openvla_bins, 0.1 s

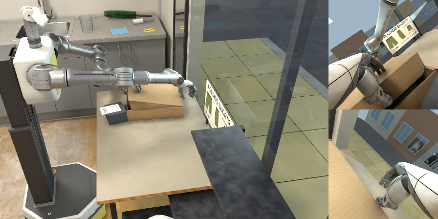R 145 -89 2020, 13 78 62, 87 -39 31, 34, tips 14 25 134, 25 75 136, 7 75 135, -12 76 131. L -189 -106 1947, 48 75 45, -87 34 36, 69, tips 11 -5 134, 25 -90 135, 6 -90 135, -11 -85 131. Base. Camera 1139, 0 -82 -57

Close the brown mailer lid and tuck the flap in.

128 128 128 128 128 128 96 128 128 128 128 128 128 128 128 128 128 128 128 127 129 129 129 127 130 133 128 125 128 128 128 128 128 128 128 128 128 128 128 128 128
